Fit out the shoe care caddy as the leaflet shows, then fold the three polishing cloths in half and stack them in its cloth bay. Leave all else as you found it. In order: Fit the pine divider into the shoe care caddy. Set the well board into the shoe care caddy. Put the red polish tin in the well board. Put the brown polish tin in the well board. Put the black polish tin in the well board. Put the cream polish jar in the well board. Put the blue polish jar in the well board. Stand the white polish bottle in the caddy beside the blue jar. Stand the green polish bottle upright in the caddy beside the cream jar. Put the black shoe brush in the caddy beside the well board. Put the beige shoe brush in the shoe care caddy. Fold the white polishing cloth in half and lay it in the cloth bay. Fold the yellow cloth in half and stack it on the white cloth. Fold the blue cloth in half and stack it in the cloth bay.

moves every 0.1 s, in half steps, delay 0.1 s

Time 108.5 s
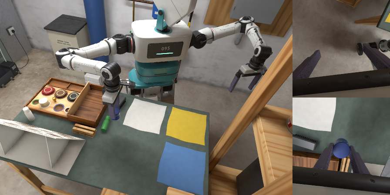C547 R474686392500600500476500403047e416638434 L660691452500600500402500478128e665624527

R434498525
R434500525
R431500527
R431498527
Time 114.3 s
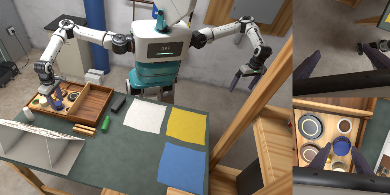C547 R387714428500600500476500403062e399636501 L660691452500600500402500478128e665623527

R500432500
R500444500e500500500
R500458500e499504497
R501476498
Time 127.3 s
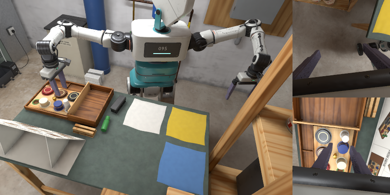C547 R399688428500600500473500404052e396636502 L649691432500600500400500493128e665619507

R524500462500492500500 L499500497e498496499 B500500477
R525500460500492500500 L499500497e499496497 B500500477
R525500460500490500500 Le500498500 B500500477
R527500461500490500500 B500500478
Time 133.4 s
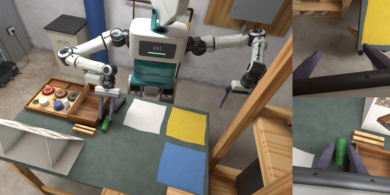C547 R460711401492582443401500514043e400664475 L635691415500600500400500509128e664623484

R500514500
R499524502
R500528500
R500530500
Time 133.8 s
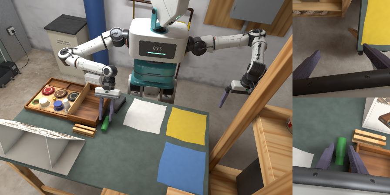C547 R460714401492582443401500514043e400665475 L635691415500600500400500509128e664623484

R500530500
R499528502
R501524503
R500518500
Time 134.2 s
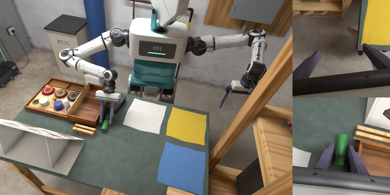C547 R460721401492582443401500514043e400667477 L635691415500600500400500509128e664623484

R500512500
hold
hold
hold
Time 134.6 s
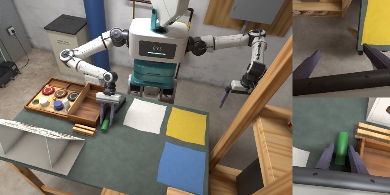C547 R460724401492582443401500514043e400668477 L635691415500600500400500509128e664623484

R500500500500500500496
hold
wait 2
R500500500500500500496
hold
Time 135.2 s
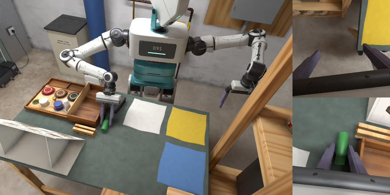C547 R460724401492582443401500514035e400668477 L635691415500600500400500509128e664623484

R500500500500500500496
hold
R500500500500500500496
hold
R500500500500500500496
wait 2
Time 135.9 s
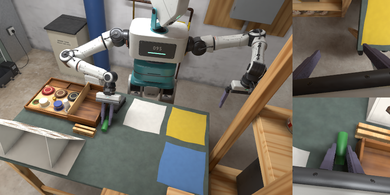C547 R460724401492582443401500514030e400668477 L635691415500600500400500509128e664623484

R501484498
R501466498500500500506
R501448496
R501438496e499476485
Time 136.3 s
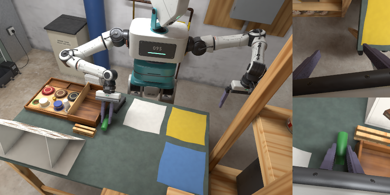C547 R460719401492582444401500514030e400667476 L635691415500600500400500509128e664623484

R501434496e500472483
R501434498
R496438499502498501500
R491444501504494499500
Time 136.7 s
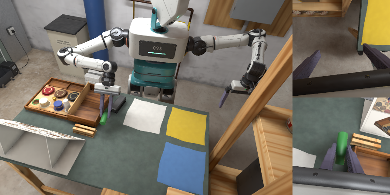C547 R460704401492582444401500514030e400662473 L635691415500600500400500509128e664623484

R488454504510486501500
R489464507515480501500
R487468508516478502500
R484470509516476502500
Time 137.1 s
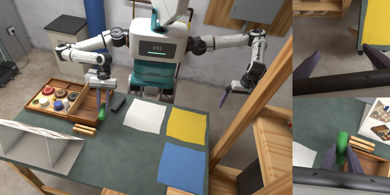C547 R458694402498587450400499502030e399656474 L635691415500600500400500509128e664623484

R483470511516476502500
R481472512516476502500
R478474513516478502500
R476476515518478502500
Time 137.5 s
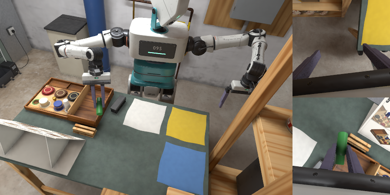C547 R454688404505592462401499483030e397652476 L635691415500600500400500509128e664623484

R475478517518476504500
R473482516515476505500
R471488517514478507500
R468490518516478510500
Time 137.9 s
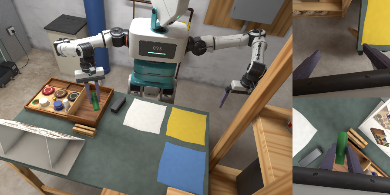C547 R448683408508597475406499466030e397650475 L635691415500600500400500509128e664623484

R465494520516476510500
R463496521514478509500
R460496522514478509500e495484507
R459494519515476512500e496476505
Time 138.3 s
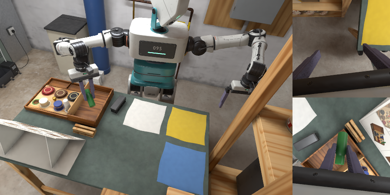C547 R440682413504599488414497449030e397649475 L635691415500600500400500509128e664623484

R461494520515476512500e497478501
R461496520514478509500e496484505
R458496521514478509500e498486506 Le500500500
R458494521515478512500e500474506
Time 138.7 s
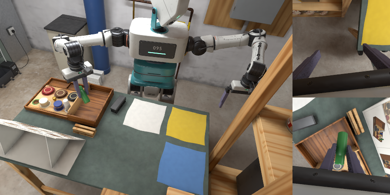C547 R431681417498600499425498434030e397644476 L635691415500600500400500509128e664623484

R459494519515478512500e499464508
R457494519513476511500e496466518
R455496518511476512500e495472520
R456498516507478515500e498472518
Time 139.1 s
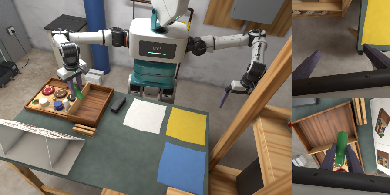C547 R422680421489599508438500422030e396638478 L635691415500600500400500509128e664623484

R457498514507478517500e498476518
R455498514507476517500e498482516
R452498515507476517500e497484520
R452498515507478515500e495492521
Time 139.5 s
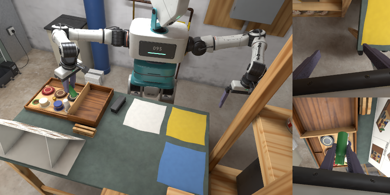C547 R411680425475596510453497412030e396633482 L635691415500600500400500509128e664623484

R455498514507478515500e495496520
R455498514507478517500e496494522
R453498513505476517500e496500524
R453496513507476515500e494506523
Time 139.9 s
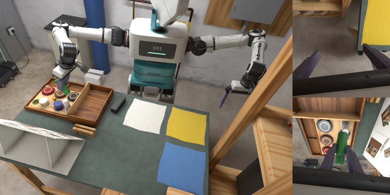C547 R401679428461592509470497405030e395631487 L635692415500600500400500509128e664623484

R453498513507478515500e494510523
R454500511507478517500e495510526
R454500509504476518500
R451498508502476518500
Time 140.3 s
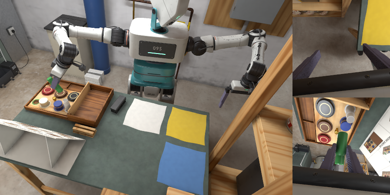C547 R390679430449586505488499401030e393633493 L635692415500600500400500509128e664623484

R448502509498478516500
R447504507497478516500
R447504505496478518500
R447504505498478518500
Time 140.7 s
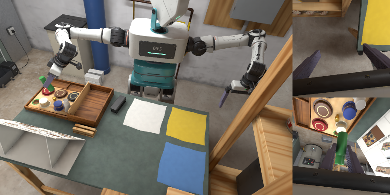C547 R379680432439579494506498400030e392641502 L635691415500600500400500509128e664623484

R447504505496476518500
R447504505496476518500
R447506505496476518500
R447504505496478518500
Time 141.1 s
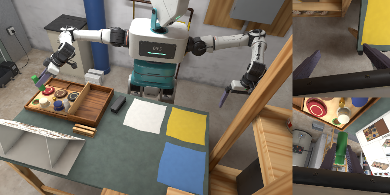C547 R367681433431570480524497403030e393651515 L635691415500600500400500509128e664623484

R452504504496478518500
R456508504497478516500
R460516505497482514500
R464528506499488510500
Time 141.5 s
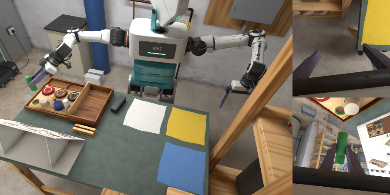C547 R356682434427560467541499409030e397660528 L635691415500600500400500509128e664623484

R471544504501494504500e515518529
R480558503499498502500e513516517
R487564502e509510516
R490564503e502494511
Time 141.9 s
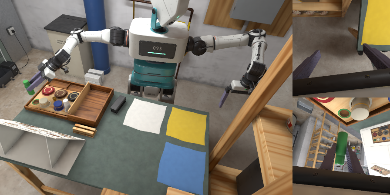C547 R350693435426557463544500410030e401664534 L635691415500600500400500509128e664623484

R495558502e497482508
R500550500e494476500
R502538501e494480498
R502528501e494482498
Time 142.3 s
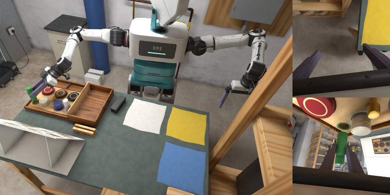C547 R350705435426557463544500410030e401661535 L635691415500600500400500509128e664623484

R500512500e496488499
Re499498497
hold
hold
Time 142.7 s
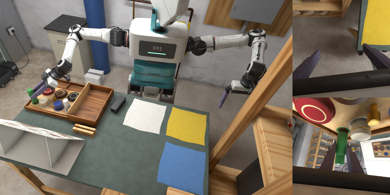C547 R350708435427557463544500410030e400659535 L635691415500600500400500509128e664623484

R500502500
R499506497e497492497
R499508497e495486496
R500510500e495484496
R500508500e496486499
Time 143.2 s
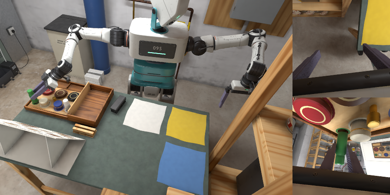C547 R349709435427557463544500410030e399657534 L635691415500600500400500509128e664623484

R500508500e496486499
R500510500e496488499
R500512500e496488499
R500510500
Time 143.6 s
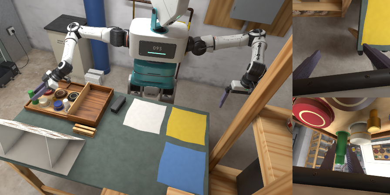C547 R349711435427557463545500410030e398654533 L635691415500600500400500509128e664623484

R500508500
R500506500
R500504500
hold
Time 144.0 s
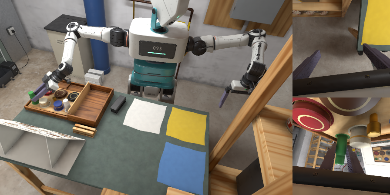C547 R349713435427557463544500410030e398653532 L635691415500600500400500509128e664623484

hold
R500502500501500498518
R500500500
hold
hold
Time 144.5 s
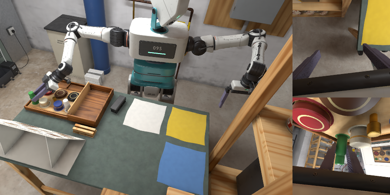C547 R349713435427558463544499410030e398653532 L635691415500600500400500509128e664623484

hold
R502498501
R504486501
R506472502
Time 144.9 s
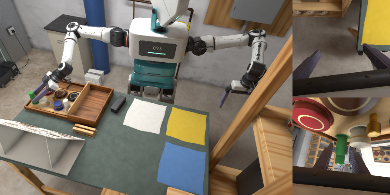C547 R349713435427558463544499410048e398653532 L635691415500600500400500509128e664623484

R509458505
R511448506e508504520
R513448507503498497500e507506515
R513454505506498494500e504504508
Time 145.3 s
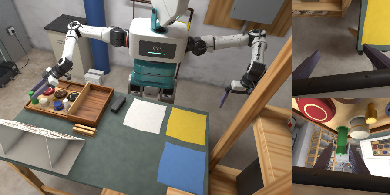C547 R351704436427558463545499410048e399654535 L635691415500600500400500509128e664623484

R513464507509498486500
R514472507514498479500
R516476508516498478500
R516474508514496478500
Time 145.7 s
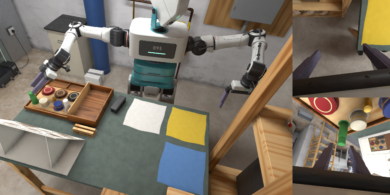C547 R355696438434568467546501411048e399654535 L635691415500600500400500509128e664623484

R516472508514496478500
R516472508516496478500
R514476507516496480500
R513480507512498483500
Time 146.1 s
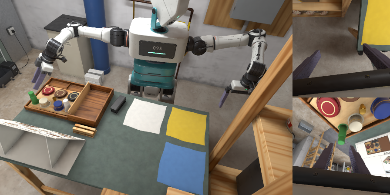C547 R358690440448581473550503413048e397652531 L635691415500600500400500509128e664623484

R511484506509498486500
R508488503505498491500
R504494501
hold
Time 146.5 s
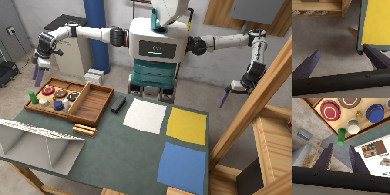C547 R361686441458588478552504415048e396650526 L635691415500600500400500509128e664623484

hold
hold
R500502500501500498500
R502500501501500498520
R519500500503498499500
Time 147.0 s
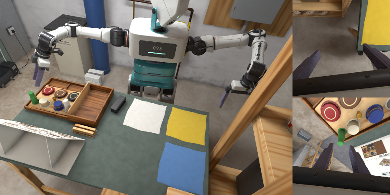C547 R361686441458588479552504415048e396650526 L635691415500600500400500509128e664623484

R540500501503496497500
R561498502505492493500e499508496
R577498504505490491500
R584498502506490489500
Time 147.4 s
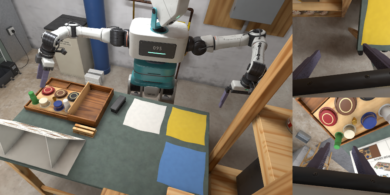C547 R369686441461590479555504417068e395651526 L635691415500600500400500509128e664623484

R583498504506488489500
R583498504506488489500
R583498504508490490500
R583498504508490490500
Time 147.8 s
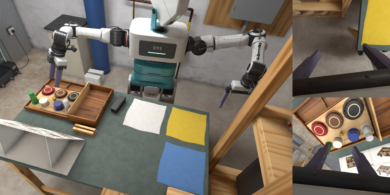C547 R388685442470593480562504422068e395650524 L635691415500600500400500509128e664623484

R583498504507488487500
R583498504507488487500
R583498504506488489500
R584498502506488489500
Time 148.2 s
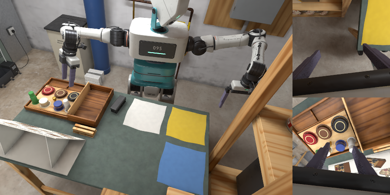C547 R404685443477596482568503427068e393647519 L635691415500600500400500509128e664623484

R584496502508490490500
R584498502508488488500
R584500502507488487500
R583500500506488489500
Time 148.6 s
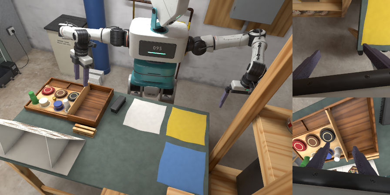C547 R425684444487598487575501434068e392643510 L635691415500600500400500509128e664623484

R584502498507488492500
R582504495508486494500e506470430
R581506493506486494500e512464430
R580506490506488494500
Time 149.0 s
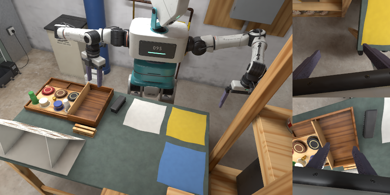C547 R444685443493599491581500442068e392638496 L635691415500600500400500509128e664623484

R580508490508486494500
R581508488508486494500
R579510488506486494500
R572524489506486496500
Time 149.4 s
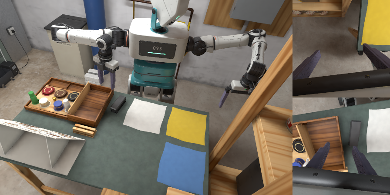C547 R461686441497600496587501450068e397631477 L635691415500600500400500509128e664623484

R559540489506488496500
R535550491
R511554493e504516489
R501546496
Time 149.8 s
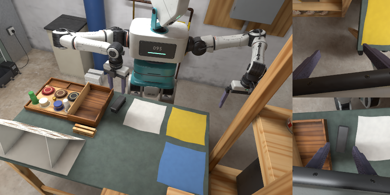C547 R474694439499600501590501457068e404631464 L635691415500600500400500509128e664623484

R499532497
R498516499
hold
hold
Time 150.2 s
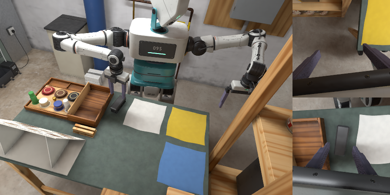C547 R474702438500600500590500457068e404633464 L635691415500600500400500509128e664623484

hold
R500510500
R500522500
R500534500
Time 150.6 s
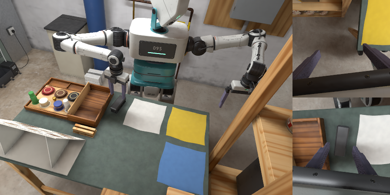C547 R474703438500600500590500457068e403634464 L635691415500600500400500509128e664623484

R500542500
R500546500
R500546500500498500500
R500540500
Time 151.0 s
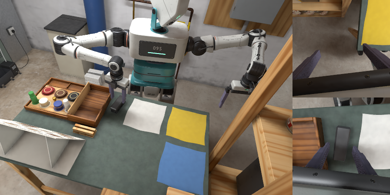C547 R474713438500600500590500457068e403638463 L635691415500600500400500509128e664623484

R500534500
R501526498
R500518500
R500508500e497496501
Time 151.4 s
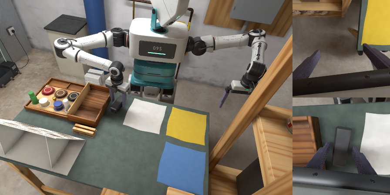C547 R474720438500600500591500458068e404642462 L635691415500600500400500509128e664623484

hold
hold
R500500500
R500500500500500500495
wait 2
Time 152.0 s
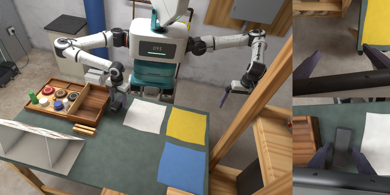C547 R474720438500600500591500458068e404641462 L635691415500600500400500509128e664623484

hold
R500500500500500500495
hold
R500500500500500500495
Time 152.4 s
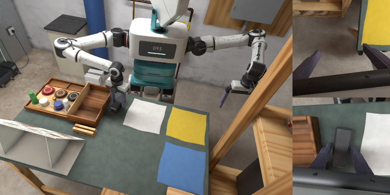C547 R474720438500600500591500458058e404641462 L635691415500600500400500509128e664623484

hold
R500500500500500500495
hold
R500500500500500500495
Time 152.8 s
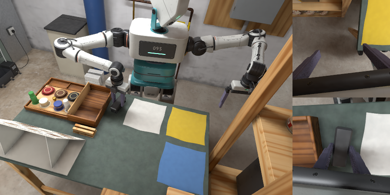C547 R474720438500600500591500458048e404641462 L635691415500600500400500509128e664623484

hold
R500500500500500500495
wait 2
R500482500
R500464500
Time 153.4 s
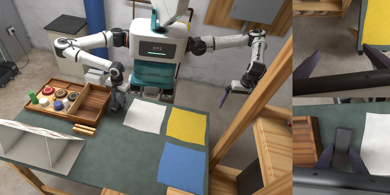C547 R474720438500600500591500458045e404641462 L635691415500600500400500509128e664623484

R500446500
R500432500
R500426500
R497428501
